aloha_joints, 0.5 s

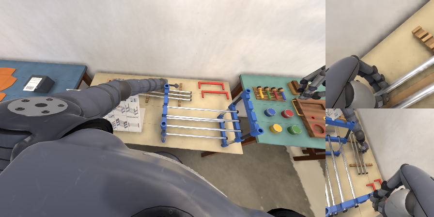R joints 69 70 -48 108 107 -80 -27, 468 -280 522, 0 1 -100, 43 90 1, 0, tips 13 41 124, 24 47 125, 6 51 124, -10 41 61, -21 40 55. L joints 46 19 -80 37 21 -32 74, 641 257 28, 0 0 -100, -96 -29 0, 7, tips 15 -36 124, 24 -58 125, 6 -58 125, -10 -40 61, -21 -39 55. Torso joints 829. Base. Head 25 63. Camera 107 27 820, 41 19 -89, 42 -91 0
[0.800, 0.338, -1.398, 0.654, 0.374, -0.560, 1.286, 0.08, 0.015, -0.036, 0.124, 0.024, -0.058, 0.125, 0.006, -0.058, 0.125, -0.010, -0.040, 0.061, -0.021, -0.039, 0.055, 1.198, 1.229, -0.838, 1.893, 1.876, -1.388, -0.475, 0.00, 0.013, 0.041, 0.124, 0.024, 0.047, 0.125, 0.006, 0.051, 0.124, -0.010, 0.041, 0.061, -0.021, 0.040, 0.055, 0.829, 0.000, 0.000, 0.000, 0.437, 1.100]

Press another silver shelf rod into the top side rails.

[0.842, 0.465, -1.423, 0.928, 0.387, -0.715, 1.329, 0.00, 0.016, -0.047, 0.121, 0.023, -0.053, 0.124, 0.006, -0.054, 0.123, -0.010, -0.041, 0.057, -0.021, -0.040, 0.052, 1.197, 1.231, -0.838, 1.894, 1.876, -1.387, -0.475, 0.00, 0.014, 0.044, 0.123, 0.024, 0.049, 0.125, 0.006, 0.050, 0.124, -0.010, 0.041, 0.061, -0.021, 0.041, 0.055, 0.829, 0.000, 0.000, 0.000, 0.437, 1.100]
